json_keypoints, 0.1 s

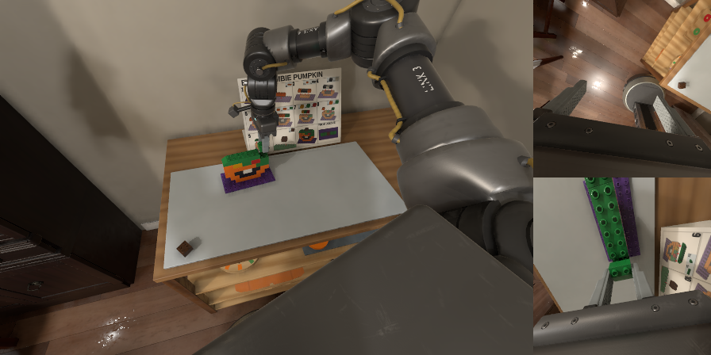R 579 -293 155, 0 0 -100, 98 -20 0, 31. L 495 405 375, 0 0 -100, 0 -100 0, 110. Base. Head -30 50. Camera 117 -39 613, 56 -32 -77, -50 -87 0
{"right": {"points": [578.7, -293.3, 275.1, 553.7, -288.3, 155.1, 603.4, -298.4, 155.0]}, "left": {"points": [495.2, 404.8, 495.1, 495.2, 339.9, 375.1, 495.1, 469.9, 375.1]}, "base": [0.0, 0.0, 0.000], "head": [-0.524, 0.873]}

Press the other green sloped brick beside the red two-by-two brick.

{"right": {"points": [577.8, -293.5, 275.3, 568.0, -291.5, 155.3, 587.6, -295.6, 155.3]}, "left": {"points": [494.9, 405.0, 495.3, 494.9, 340.0, 375.3, 494.8, 470.0, 375.3]}}
